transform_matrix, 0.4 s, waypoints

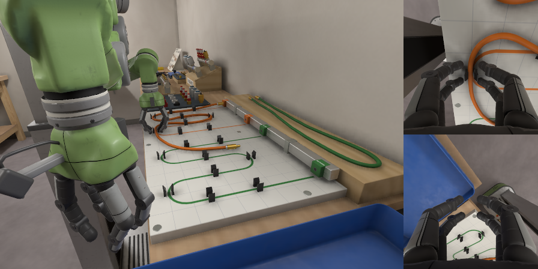R 86 -574 77, 0 0 -100, -78 62 0, 24, tips 18 -20 147, 18 19 147, -18 20 147, -18 -20 147. L 179 11 -19, 0 -1 -100, 100 -1 0, 27, tips 19 21 146, 18 -21 146, -18 -21 146, -18 21 146. Base. Camera 150 -815 299, 24 89 -40, 96 -27 -3
right matrix: -0.624 -0.782 0.003 0.086 -0.782 0.624 -0.001 -0.574 -0.001 -0.003 -1.000 0.077; gripper: 0.024; thumb: 0.018 -0.020 0.147; index: 0.018 0.019 0.147; middle: -0.018 0.020 0.147; ring: -0.018 -0.020 0.147
left matrix: 0.010 1.000 0.000 0.179 1.000 -0.010 -0.007 0.011 -0.007 0.000 -1.000 -0.019; gripper: 0.027; thumb: 0.019 0.021 0.146; index: 0.018 -0.021 0.146; middle: -0.018 -0.021 0.146; ring: -0.018 0.021 0.146
base: 0.000 0.000 0.000

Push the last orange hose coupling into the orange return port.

right matrix: -0.624 -0.781 0.002 0.086 -0.781 0.624 -0.001 -0.574 0.000 -0.002 -1.000 0.077; gripper: 0.025; index: 0.018 0.020 0.147
left matrix: -0.021 1.000 0.000 0.184 1.000 0.021 -0.007 0.006 -0.007 0.000 -1.000 0.000; gripper: 0.028; thumb: 0.019 0.022 0.146; middle: -0.018 -0.022 0.146; ring: -0.018 0.021 0.147
